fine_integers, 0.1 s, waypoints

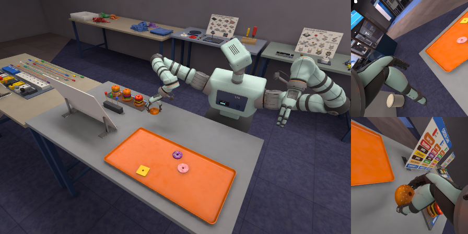R 435 -383 113, 1 0 -100, 50 -87 0, 53, tips 12 7 105, 18 73 105, 3 72 106. L 483 242 331, 0 0 -100, -100 0 0, 81, tips 13 10 103, 18 -89 104, 3 -90 105. Base. Camera 1229 124 782, -72 -33 -61, -45 89 4
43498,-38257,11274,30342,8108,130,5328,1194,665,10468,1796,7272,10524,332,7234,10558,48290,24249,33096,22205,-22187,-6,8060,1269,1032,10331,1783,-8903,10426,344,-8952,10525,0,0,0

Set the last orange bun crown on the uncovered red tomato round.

39781,-45034,11913,30941,4837,18,3897,1241,999,10476,1785,7018,10529,334,7119,10552,48299,24264,33089,22217,-22193,-2,8060,1269,1031,10331,1783,-8903,10426,344,-8952,10525,4,2,1
